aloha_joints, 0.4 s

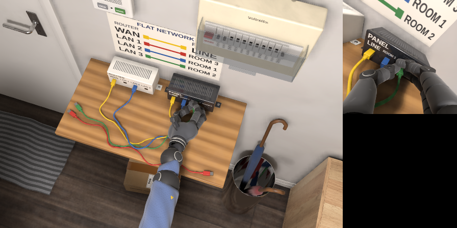R joints -24 47 10 89 5 -9 115, 673 -843 51, 89 -31 -33, -14 -88 45, 0, tips 0 -10 175, 15 -1 173, -15 17 180. Torso joints 922. Base. Camera 34 -766 1432, 40 0 -91, 0 -100 0
[-0.411, 0.828, 0.181, 1.549, 0.084, -0.165, 2.000, 0.00, 0.000, -0.010, 0.175, 0.015, -0.001, 0.173, -0.015, 0.017, 0.180, 0.922, 0.000, 0.000, 0.000]

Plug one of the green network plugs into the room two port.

[-0.409, 0.827, 0.179, 1.546, 0.082, -0.167, 1.999, 0.09, 0.000, -0.020, 0.176, 0.015, 0.018, 0.178, -0.015, 0.018, 0.178, 0.922, 0.000, 0.000, 0.000]
